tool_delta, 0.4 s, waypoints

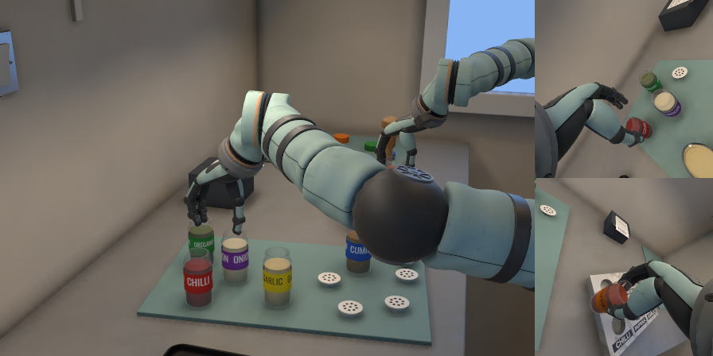R 237 390 1110, -1 100 0, -64 -1 77, 37, tips 13 14 104, 21 63 105, 5 63 105. L -77 393 872, 0 100 0, 84 0 -54, 55, tips 12 -5 104, 20 -73 106, 5 -73 105. Base. Camera 530, 0 35 94, 100 1 0

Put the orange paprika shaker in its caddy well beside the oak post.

R400508507500499526485t501521495i499489498m500489497 L500500500500500500499t500500500i500501500m500500500 B500500500
